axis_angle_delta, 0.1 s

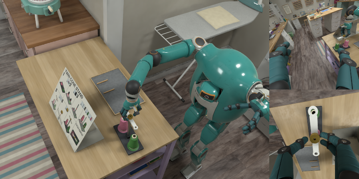R 601 -112 1034, -2 0 -100, 99 -16 -2, 33, tips 0 -25 146, 12 25 147, -12 24 147. L 355 298 1313, 90 -24 -38, -35 -89 -28, 126, tips 0 75 145, 12 -74 147, -12 -74 147. Base. Camera 1137 537 2207, -43 -51 -75, -81 58 7

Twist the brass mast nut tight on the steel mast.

right position: 0.2 -0.1 0.1; rotation: 0.01 0.01 1.00 28.2; gripper: 3.3; thumb: 0.0 0.0 0.0; index: 0.0 0.0 0.0
left position: 0.0 0.0 0.0
base: 0.0 0.0 0.0
